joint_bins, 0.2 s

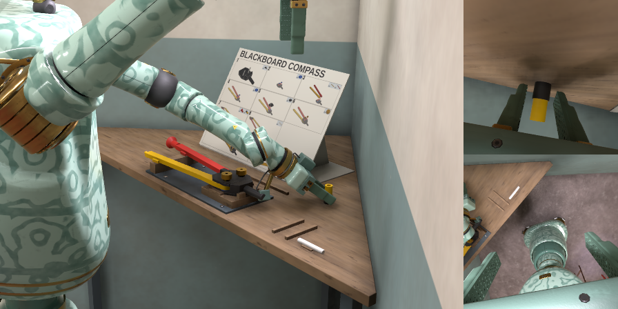R joints 140 17 -105 76 -94 123 -161, 472 -86 444, 0 0 -100, -10 -100 0, 110. L joints 63 38 -83 84 26 -55 -90, 652 224 20, 79 0 -61, 2 100 2, 36. Torso joints 328. Base. Camera 169 -1223 662, 17 93 -34, 98 -17 0

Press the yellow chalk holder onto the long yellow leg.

128 128 128 128 128 128 128 255 128 128 128 128 128 128 128 82 128 128 128 128
